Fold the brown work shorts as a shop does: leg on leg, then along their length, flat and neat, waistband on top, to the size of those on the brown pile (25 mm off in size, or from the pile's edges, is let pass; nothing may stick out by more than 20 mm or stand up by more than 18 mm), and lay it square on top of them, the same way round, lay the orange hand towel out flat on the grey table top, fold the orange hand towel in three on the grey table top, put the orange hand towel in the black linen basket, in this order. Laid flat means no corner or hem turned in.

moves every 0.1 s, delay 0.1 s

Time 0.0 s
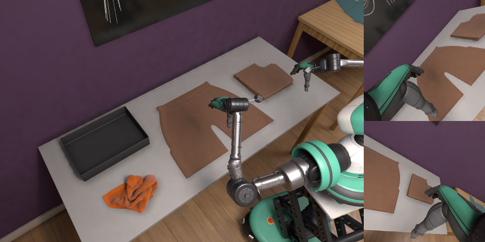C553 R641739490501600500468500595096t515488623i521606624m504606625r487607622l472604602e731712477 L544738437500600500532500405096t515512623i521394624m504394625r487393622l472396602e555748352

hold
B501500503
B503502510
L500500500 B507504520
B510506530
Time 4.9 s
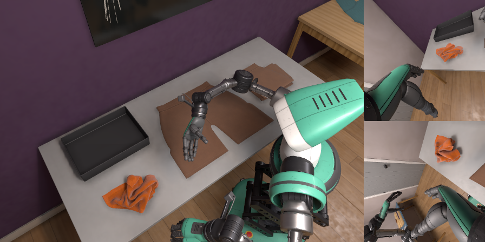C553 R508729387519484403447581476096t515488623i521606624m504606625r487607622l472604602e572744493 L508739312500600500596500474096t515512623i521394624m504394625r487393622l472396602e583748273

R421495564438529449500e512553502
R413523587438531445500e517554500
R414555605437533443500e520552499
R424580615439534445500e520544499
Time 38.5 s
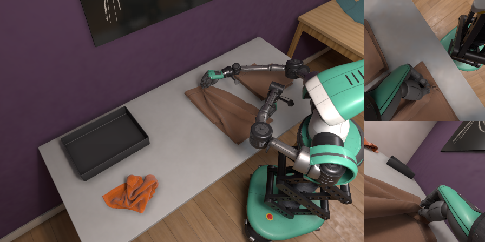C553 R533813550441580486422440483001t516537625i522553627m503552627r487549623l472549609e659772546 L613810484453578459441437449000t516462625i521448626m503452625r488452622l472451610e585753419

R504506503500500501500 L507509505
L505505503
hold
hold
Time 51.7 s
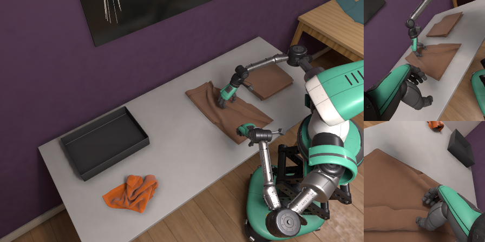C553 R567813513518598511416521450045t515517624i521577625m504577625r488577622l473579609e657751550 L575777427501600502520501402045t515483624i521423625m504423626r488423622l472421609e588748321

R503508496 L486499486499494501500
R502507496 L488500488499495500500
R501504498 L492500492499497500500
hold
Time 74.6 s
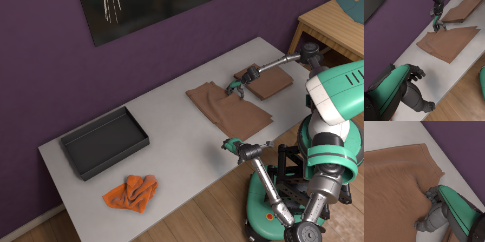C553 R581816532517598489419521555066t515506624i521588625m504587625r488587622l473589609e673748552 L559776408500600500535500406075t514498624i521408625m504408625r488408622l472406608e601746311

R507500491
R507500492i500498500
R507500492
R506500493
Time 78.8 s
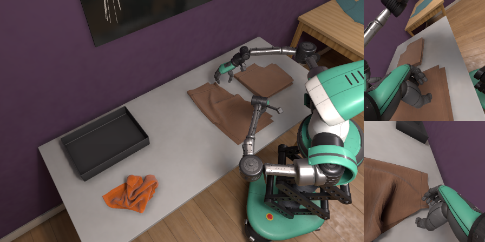C553 R561802552506600500400506496049t515515625i521579625m504579625r488580622l473581609e666747552 L605792482499600498449498414033t515477624i521428625m504429625r488428622l473426609e570757384

R491499507500492502500 L525510526500508501500e508501533
R491499507500493502500 L523511523500508501500e509501530
R492499506500493501500 L522511521500507500500e509501527
R492500506501493501500 L519512518500507500500e509497524
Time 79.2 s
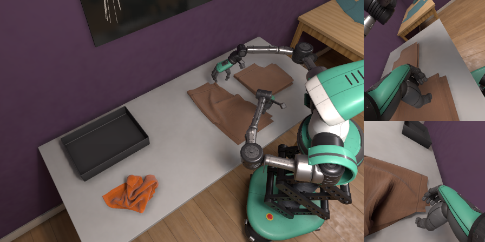C553 R558802555504600500401504486049t515515625i521579625m504579625r488580622l473581609e664748552 L614796491498600497440496420033t515477624i521428625m504429625r488428622l473426609e573758395

R493501506500493502500 L516512516500507501500e508493521
R493503505500493502500 L513512512500507501500e507495517
R494506505500494501500 L511513509500506500500
R493507504500494501500 L507513506500505500500
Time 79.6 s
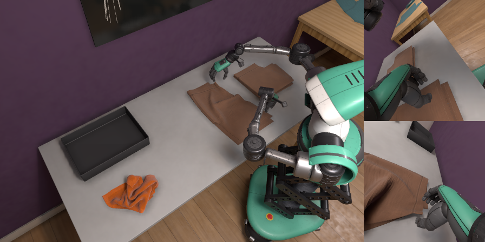C553 R555803557502600501403502476049t515515625i521579625m504579625r488580622l473581609e660748551 L620802497497600497432495426033t515477624i521428625m504429625r488428622l473426609e576756404

R494508504500495502500 L504513504500504500500
R495510504500495501500 L502515502
R495509504500495501500 L502516501e504513501
R495508503500495501500 L501517500e504514500
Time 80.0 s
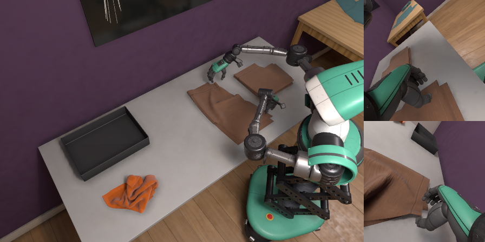C553 R552807559501600500405501468049t515515625i521579625m504579625r488580622l473581609e655751550 L622809499497600497429495430033t515477624i521428625m504429625r488428622l473426609e579761407

R496507502500496501500 L500516500
L500510500
R500501501
hold
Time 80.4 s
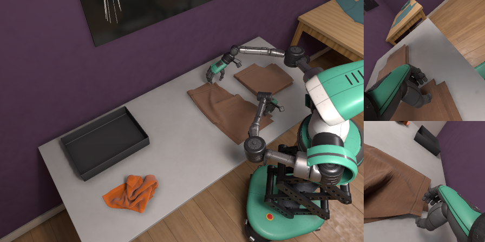C553 R551809560500600500407500464049t515515625i521579625m504579625r488580622l473581609e653752550 L622813499497600497429495429033t515477624i521428625m504429625r488428622l473426609e580763407

hold
R503501500500499500500 L500501500
R506502501500498500500 L500502500
R508504501500497500500 L500503500
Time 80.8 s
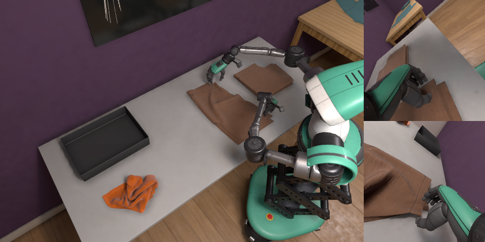C553 R552810560500600500407500464049t515515625i521579625m504579625r488580622l473581609e653752550 L622814499497600497429495429033t515477624i521428625m504429625r488428622l473426609e580763407

R509505502500496500500 L500503500
R508507501500495500500 L500503500
R506507501500496500500 L500503500
R503508500500497500500 L501504500
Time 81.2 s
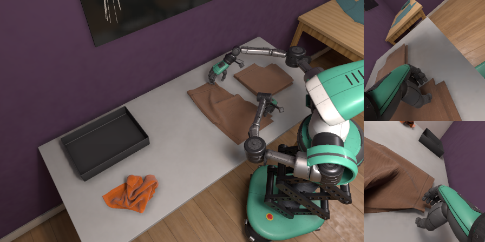C553 R555812561500600500409500458049t515515625i521579625m504579625r488580622l473581609e655753550 L622815499497600497429495429033t515477624i521428625m504429625r488428622l473426609e580764407

R501509500 L501504500
R500510500 L501504500
R500510500 L500503500
R500509500 L500503500
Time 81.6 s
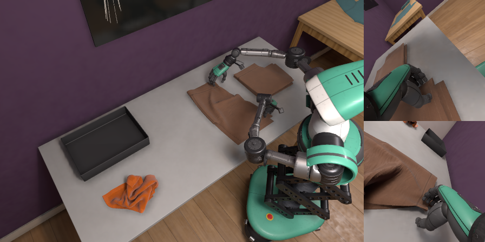C553 R556817561500600500410500456049t515515625i521579625m504579625r488580622l473581609e655754550 L622817499497600497429495429033t515477624i521428625m504429625r488428622l473426609e580765407

R500507500 L500502500
R500504500
hold
hold
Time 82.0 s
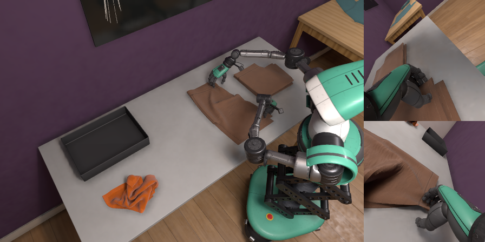C553 R556819561500600500410500456049t515515625i521579625m504579625r488580622l473581609e655755550 L622818499497600497429495429033t515477624i521428625m504429625r488428622l473426609e580765407

Lt500501500
Rt500503500i500497500m500497500r500497500l500498500 L500500499t500498500i500503500m500503500r500503500l500503500
R499500499t500505500i500495500m500495500r500495500l500496500 Lt500496500i500505500m500505500r500506500l500505500
R498500499t500505500i500495500m500495500r500495500l500496500 L498500498i500505500m500505500l500505500
R497499498t500505500i500495500m500495500r500494500l500496500 L498500498t500496500i500505500m500505500r500506500l500505500
R497499498t500505500i500495500m500495500r500494500l500496500 L498500497t500496500i500505500m500505500r500506500l500505500
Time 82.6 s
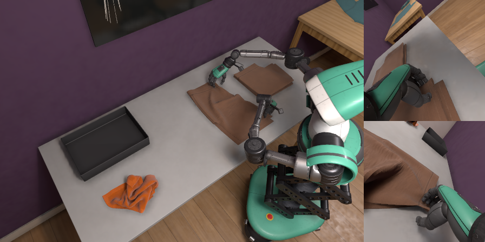C553 R555819561500600500410500457040t515519625i521574625m504574625r488575622l473578609e654755549 L622818499497600497429495429025t515474624i521433625m504434625r488433622l473431609e580766406

R497499498t500504500i500495500m500495500r500494500l500496500 L498500497i500505500m500505500r500506500l500505500
R497500498t500504500i500495500m500495500r500494500l500496500 L498500498t500496500i500505500m500506500r500506500l500505500
R497500498t500505500i500494500m500495500r500494500l500495500 L498500498t500496500i500506500m500506500r500506500l500505500
R497500499t500505500i500494500m500495500r500494500l500495500 L498500498t500496500i500506500m500506500r500506500l500505500
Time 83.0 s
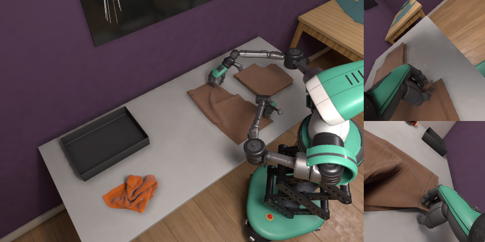C553 R554819560500600500410500457030t515523625i521569626m504569625r488568622l473573609e653755549 L621818498497600497429495429017t515471624i521439626m504439626r488440622l472437609e580766405

R498499499t500505500i500494500m500495500r500494500l500495500 L498500497t500495500i500506500m500506500r500506499l500505500
R498499499t500505500i500494500m500495500r500494500l500495500 L498500498t500495500i500506500m500506500r500506499l500505500
R497499498t500505500i500494500m500495500r500494500l500495500 L498500498t500494499i500507499m500507499r500506500l500505500
R497500498t500505500i500494500m500495500r500494500l500495500 L497500498t500493500i500507499m500507499r500505500l500505500
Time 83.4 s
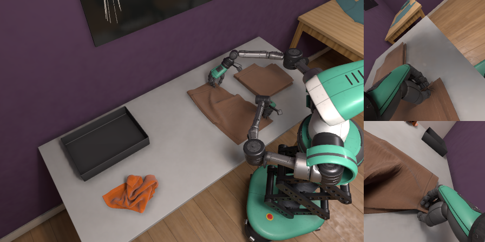C553 R553819559500600500410500456016t515530625i521561626m504562625r488559622l472566609e652755549 L620817497497600497429495430006t514467625i521446626m504446626r487448621l472444609e579766404

R497500498t500506500i500494500m500495500r500494500l500495500 Lt501493500i500506499m500507499r500504500l500505500
R497500499t500506500i500494500m500495500r500494499l500495500 Lt501494500m500505499l500505500
R497499499t500506500i500493500m500495500r500494499l500494500 Lt502479493i499511496m501508496
R497499499t500506500i500493499m500494500r500494500l500494500 Lt505463483i497520491m502512494
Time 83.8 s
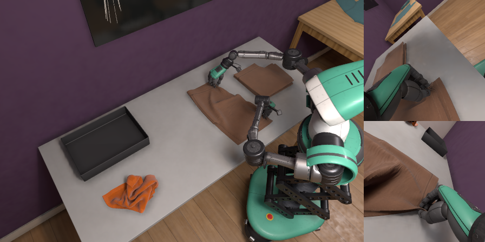C553 R552819559500600500410500456005t515536625i521554626m504556626r488553622l472560609e651755549 L620817497497600497429495429001t514466626i521450626m504450627r487452622l472449609e579766404

R497500498t499507499i500493498m500494499l500494500 Lt507452472i496526486m502516491
R497500498m500494499l500494500
Rt500513496i499492497m500497498l501494500
Rt503530488i498484494m501493496
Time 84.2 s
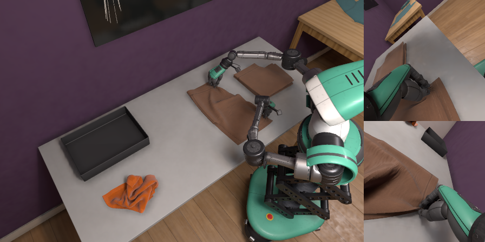C553 R550819558500600500410500457000t515536626i522552626m504551626r487547622l472552610e650756548 L620817497497600497429495429000t513463625i522451625m504451627r487452622l472451609e579766404

Rt506544476i497476488m501488493 Lt508454473
Rt507547472i495473486m501486493
hold
hold
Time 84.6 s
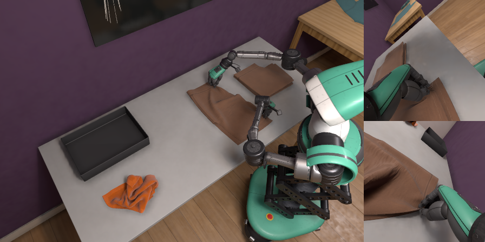C553 R550819558500600500410500457000t513540625i522551626m503552626r488547622l473549609e650756548 L620817497497600497429495429000t513463625i522451625m503451627r487452622l472451609e579766404

Rm499486492
hold
Rm499485492
Rt509545473i495473486
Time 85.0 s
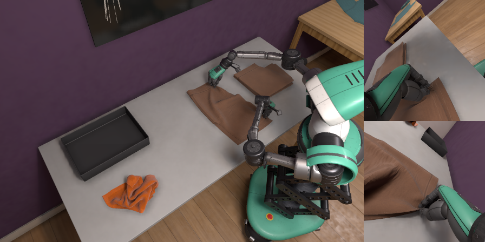C553 R550819558500600500410500457000t512541625i522551626m503552626r488547622l473549609e650756548 L620817497497600497429495429000t513463625i522451625m503451627r487452622l472451609e579766404

hold
hold
R499497500 L500497499
R498493501 L500492497
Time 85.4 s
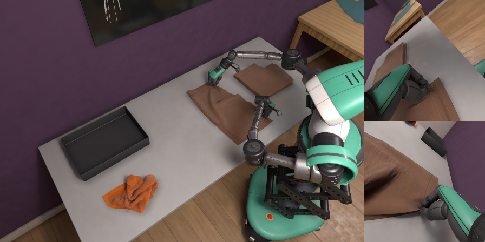C553 R550819558500600500410500457000t513541625i522550626m505552626r488547622l473549609e650756548 L620817497497600497429495429000t513463625i522451625m503451627r487452622l472451609e579766404

R496490501e496494500 L500488496
R495489501 L500485495t509454473
R494489501 L498484494500501500500
R493489501499500501500 L497484493
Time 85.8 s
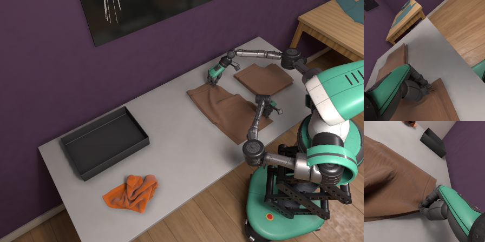C553 R549815558500600500410500457000t513541625i522550626m505552626r488547622l473549609e648754548 L620813495497600497429495429000t513462625i522451625m503451627r487452622l472451609e577764402

R492489500 L496484493499501500500
R492489500 L496483492499502500500
R490489500500500501500 L495483491e494489493
R489489500 L493483490500502500500
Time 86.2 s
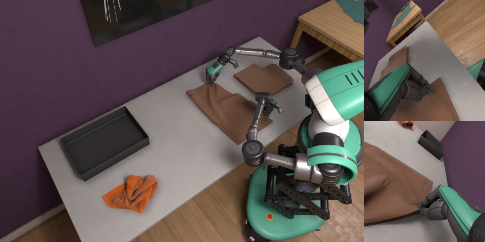C553 R545811559499600499410499457000t513541625i522550626m505552626r488547622l473549609e645753547 L618805492497600496428495431000t513462625i522451625m503451627r487452622l472451609e575760399

R488490499499500501500 L493484489
R487490498499500502500 L492484488500502500500
R487491498 L491485488
R487492497 L490486488500501500500
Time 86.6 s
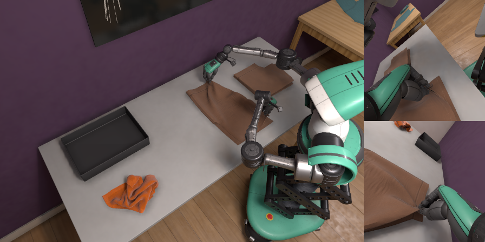C553 R540807558497600498410496457000t513541625i522550626m505552626r488547622l473549609e640753545 L615799487496600497426495433000t513462625i522451625m503451627r487452622l472451609e573757395

R487494498500500501500 L490488489500501500500
R488495498 L491489490499502500500
R489496498500500501500 L492491491
R491496498500500501500 L493493492
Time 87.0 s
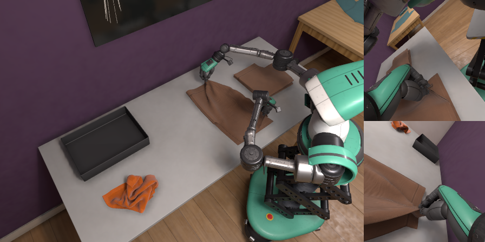C553 R535805557496600498410496457000t513541625i522550626m505552626r488547622l473549609e636752543 L611795483496600497425495434000t513462625i522451625m503451627r487452622l472451609e572756392

R494497498 L496496495
L499498498
hold
hold
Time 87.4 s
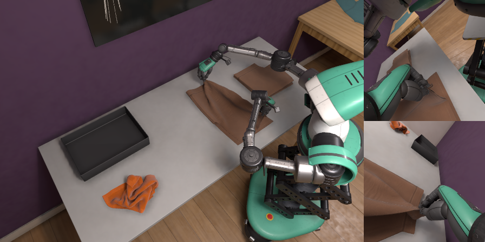C553 R532804557495600498410495456000t513541625i522550626m505552626r488547622l473549609e633752541 L609793481496600496425495434000t513462625i522451625m503451627r487453622l472451609e571756390

hold
hold
hold
hold
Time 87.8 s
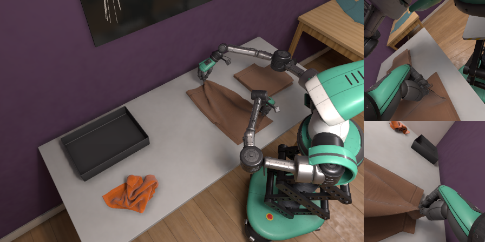C553 R532804557495600498410495457000t513541625i522550626m505552626r488547622l473549609e633752542 L609793481496600496425495434000t513462625i522451625m503451627r487453622l472451609e571756390

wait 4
R498497499 L497495497
R495494497499501500500 L493490494
R492492496499502501500 L490487492
R492491495 L490486491
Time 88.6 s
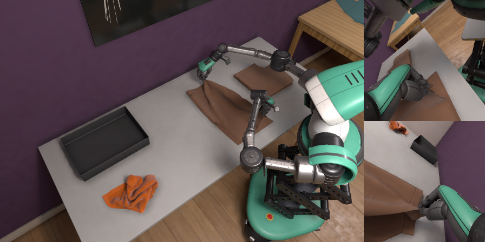C553 R531802556495600497410494458000t513541625i522550626m505552626r488547622l473549609e632752541 L607789479496600496425495434000t513462625i522451625m503451627r487453622l472451609e570755388

R491490495500502501500 L489484491
R490489494500502501500 L487483490
R490489494500502501500 L486482489
R489488493500502501500 L485481488e497490489
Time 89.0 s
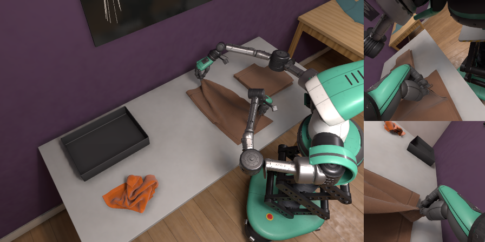C553 R527798554494600497409493460000t513541625i522550626m505552626r488547622l473549609e630751540 L602784476496600496425495435000t513462625i522451625m503451627r487453622l472451609e569753385

R489488492500502501500 L485480488e497489489
R488487492499502501500 L484480488e498490489
R488487492499502501500 L483480488
R488486491499503502500 L482479487
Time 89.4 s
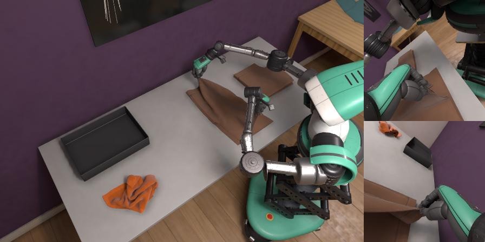C553 R521793550492600496408491463000t513541625i522550626m505552626r488547622l473549609e626748537 L595774470496600497425495434000t513462625i522451625m503451627r487453622l472451609e568748379

R489486492500503502500 L482479487
R488485492500502502500 L482478487
R488486492500502502500 L481479488
R488487491499503502500 L481479488
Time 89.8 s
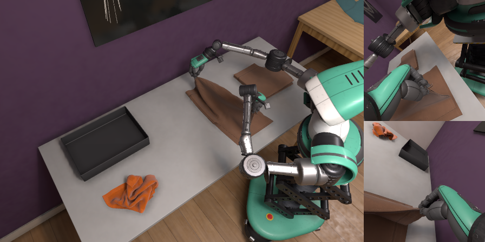C553 R516787547489599496407489466000t513541625i522550626m505552626r488547622l473549609e623746535 L587766465496600497425495435000t513462625i522451625m503451627r487452622l472451609e568745376

R488487491499503502500 L481480487
R488487491499502502500e493491493 L482481487
R489489491500502502500 L482484487
R489489492500502502500 L482485487
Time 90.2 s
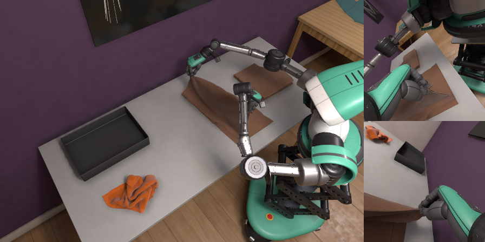C553 R511782543486599496406486470000t513541625i522550626m505552626r488547622l473549609e620743532 L579758460496600497425495434000t513462625i522451625m503451627r487452622l472451609e568742373

R489491491 L482487487
R489491492499502501500 L483488488e500492493
R490493492500502502500 L484490489
R491494493 L485491489
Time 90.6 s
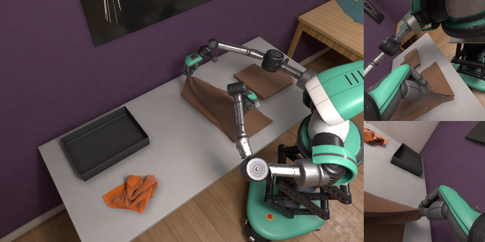C553 R507779540485599495405484472000t513541625i522550626m505552626r488547622l473549609e617742529 L573754455496600497425495435000t513462625i522451625m503451627r487452622l472451609e568741371

R492493493500501501500 L487492490
R493495495499501501500 L490493491
R496497497 L494496495
hold
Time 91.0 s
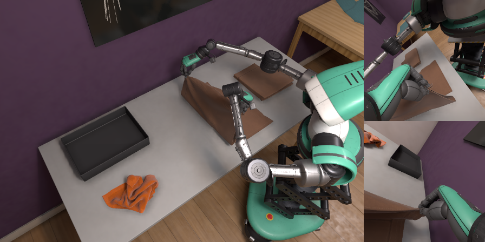C553 R504777538483598495405483473000t513541625i522550626m505552626r488547622l473549609e614741527 L568751451496600497425495435000t513462625i522451625m503451627r487452622l472451609e568739369

hold
L501499500
R500499500
hold
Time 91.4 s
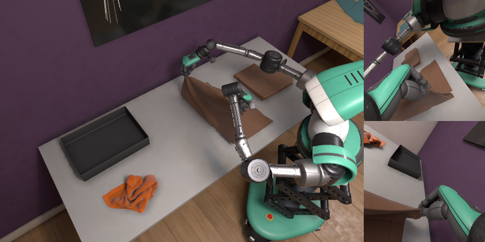C553 R504777538483598495405482473000t513541625i522550626m505552626r488547622l473549609e614741526 L567751451496600497425495435000t513462625i522451625m503451627r487452622l472451609e568739369

hold
hold
hold
hold
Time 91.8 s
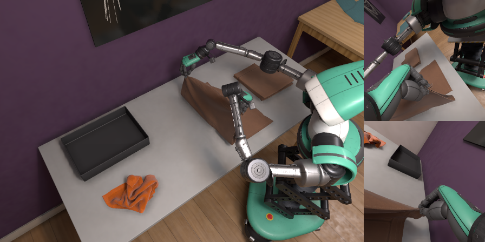C553 R504777538483598495405482473000t513541625i522550626m505552626r488547622l473549609e614741526 L567751451496600497425495435000t513462625i522451625m503451627r487452622l472451609e568739369

hold
hold
hold
hold
